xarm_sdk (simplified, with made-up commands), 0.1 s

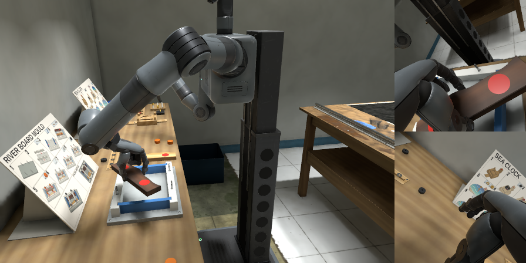R 373 -403 196, 0 0 -100, 100 0 0, 96, tips 17 -13 122, 29 106 123, 6 107 125, -18 107 121. L 419 296 136, 0 0 -100, 80 60 0, 29, tips 14 -14 124, 26 -74 125, 6 -45 64, -13 -42 57. Base. Camera 327 1125 590, -13 -92 -36, -99 15 -2
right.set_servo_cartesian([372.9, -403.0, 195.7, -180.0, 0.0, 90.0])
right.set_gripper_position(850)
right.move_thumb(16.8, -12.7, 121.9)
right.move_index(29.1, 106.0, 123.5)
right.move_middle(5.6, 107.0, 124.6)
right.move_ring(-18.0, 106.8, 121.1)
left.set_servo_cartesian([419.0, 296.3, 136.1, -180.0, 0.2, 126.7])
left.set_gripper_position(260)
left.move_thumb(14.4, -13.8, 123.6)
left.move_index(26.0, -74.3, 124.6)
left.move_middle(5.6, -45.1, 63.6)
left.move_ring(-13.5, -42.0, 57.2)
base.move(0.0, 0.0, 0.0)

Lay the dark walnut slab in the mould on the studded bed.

right.set_servo_cartesian([372.8, -403.3, 195.5, -180.0, 0.0, 90.0])
left.set_servo_cartesian([419.1, 265.2, 136.0, -180.0, 0.2, 113.2])
left.set_gripper_position(126)
left.move_thumb(23.3, -56.2, 110.3)
left.move_index(23.0, -34.1, 107.6)
left.move_middle(5.6, -45.1, 63.5)
left.move_ring(-13.2, -41.3, 57.8)
base.move(-0.2, 0.0, 0.0)
